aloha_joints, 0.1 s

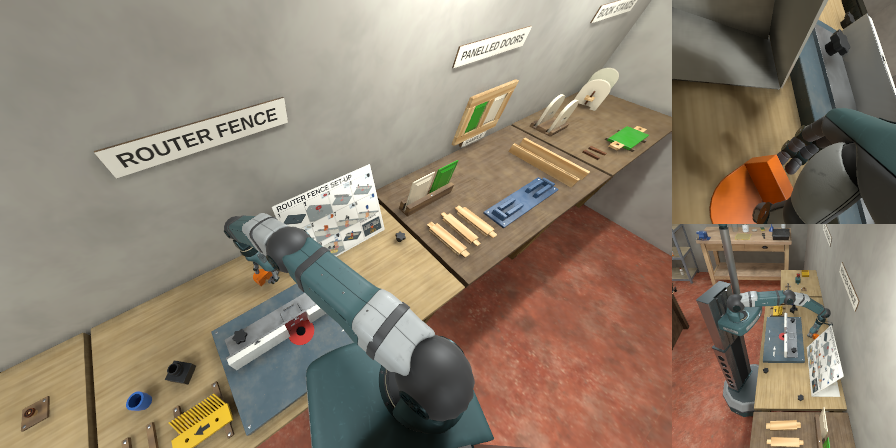R joints -37 85 44 77 154, 519 344 38, -5 30 -95, -51 -83 -23, 44, tips 15 17 124, 21 76 125, 4 76 125. Torso joints 830. Base. Camera 15 160 925, 62 -11 -78, -17 -99 0
[-0.640, 1.480, 0.763, 1.349, 2.680, 0.45, 0.015, 0.017, 0.124, 0.021, 0.076, 0.125, 0.004, 0.076, 0.125, 0.830, 0.000, 0.000, 0.000]

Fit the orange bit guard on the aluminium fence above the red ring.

[-0.640, 1.479, 0.764, 1.349, 2.680, 0.35, 0.015, 0.022, 0.124, 0.021, 0.071, 0.125, 0.004, 0.071, 0.125, 0.830, 0.000, 0.000, 0.001]
